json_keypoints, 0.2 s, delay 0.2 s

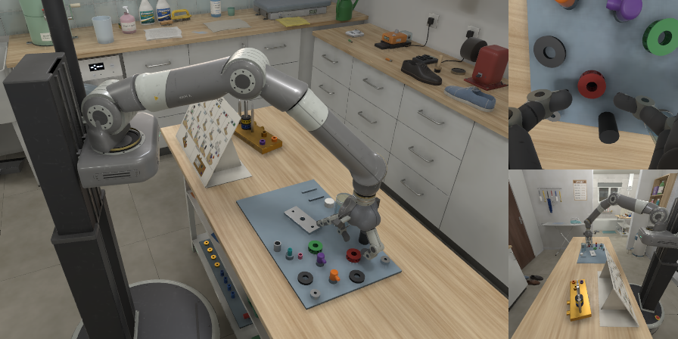R 709 -237 54, 0 0 -100, -39 92 0, 52, tips 0 -39 161, 30 124 157, 0 36 163, -30 122 159. Base. Camera 268 -1061 936, 14 81 -57, 99 -17 0
{"arm": {"points": [708.7, -236.7, 173.8, 723.5, -270.1, 53.9, 695.0, -203.8, 53.7], "thumb": [0.0, -39.0, 160.6], "index": [30.3, 124.5, 157.2], "middle": [0.0, 36.5, 163.1], "ring": [-30.3, 122.2, 159.3]}, "base": [0.0, 0.0, 0.000]}

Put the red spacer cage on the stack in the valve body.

{"arm": {"points": [708.1, -237.7, 152.8, 723.0, -271.5, 32.9, 694.2, -204.3, 32.6], "thumb": [0.0, -39.4, 160.9], "index": [30.3, 124.5, 157.4], "middle": [0.0, 37.4, 163.5], "ring": [-30.3, 124.7, 156.9]}}
